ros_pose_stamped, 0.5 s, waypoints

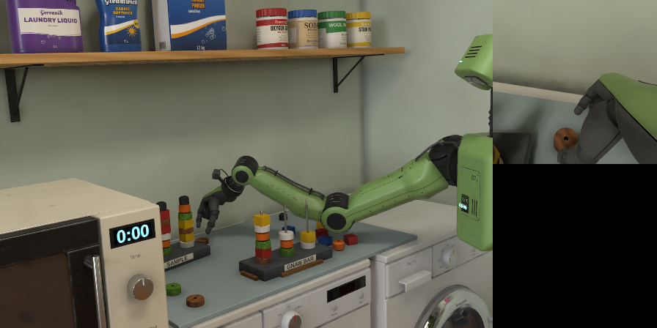R 693 -473 65, 39 13 -91, 31 -95 0, 37, tips 15 11 124, 15 82 125, 6 44 74, -10 40 66. Base. Camera 785 1086 508, -14 -98 -17, -99 15 -5
pose: {position: {x: 0.6925, y: -0.4726, z: 0.0647}, orientation: {x: -0.965, y: -0.155, z: -0.210, w: 0.032}}
gripper: {position: 0.0370}
thumb: {thumb_x: 0.0146, thumb_y: 0.0110, thumb_z: 0.1243}
index: {index_x: 0.0148, index_y: 0.0822, index_z: 0.1252}
middle: {middle_x: 0.0063, middle_y: 0.0439, middle_z: 0.0738}
ring: {ring_x: -0.0098, ring_y: 0.0404, ring_z: 0.0659}
base: {forward: 0.0000, left: 0.0000, turn_left: 0.000}

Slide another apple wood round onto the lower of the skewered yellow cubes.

pose: {position: {x: 0.6970, y: -0.4716, z: 0.0413}, orientation: {x: -0.964, y: -0.159, z: -0.210, w: 0.033}}
gripper: {position: 0.0295}
thumb: {thumb_x: 0.0147, thumb_y: 0.0160, thumb_z: 0.1243}
index: {index_x: 0.0148, index_y: 0.0772, index_z: 0.1251}
middle: {middle_x: 0.0063, middle_y: 0.0439, middle_z: 0.0739}
ring: {ring_x: -0.0098, ring_y: 0.0404, ring_z: 0.0660}
